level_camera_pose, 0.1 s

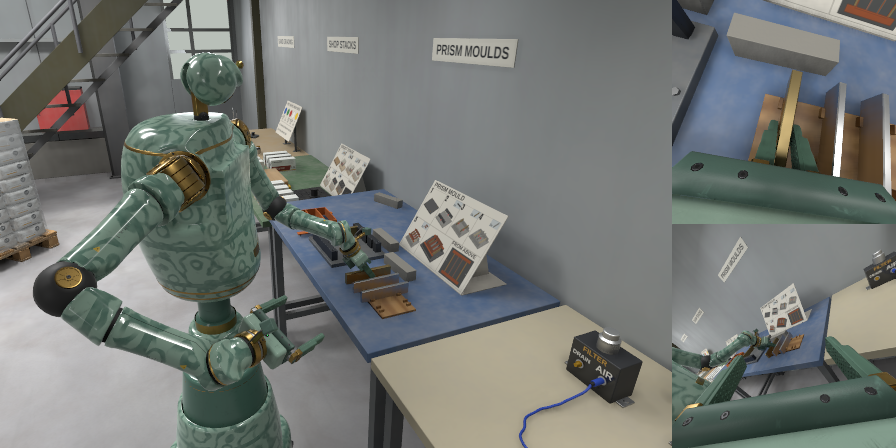R -80 568 813, 64 7 77, 69 39 -61, 110. L 117 776 1389, 51 83 20, 38 -1 -93, 18. Base. Camera 807, 0 39 92, 100 0 0
R480642453564507577569539439110 L529694597551583520538499407018 B500500500

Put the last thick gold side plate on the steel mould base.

L529694597551583520538499407000
